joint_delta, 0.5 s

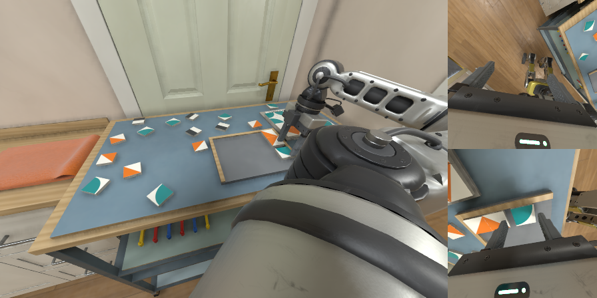R joints 95 137 -85 126 -79 94 -61, 143 -488 64, 11 13 -98, -77 64 0, 63. L joints -8 146 36 74 144 -115 21, 344 300 418, 0 0 -100, 0 -100 0, 110. Torso joints 386. Base. Head -54 41. Camera 89 -68 367, 44 -61 -65, -81 -59 0

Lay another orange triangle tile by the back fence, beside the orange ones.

R465280524308454522485500 L500499500501500501500500 B500500500
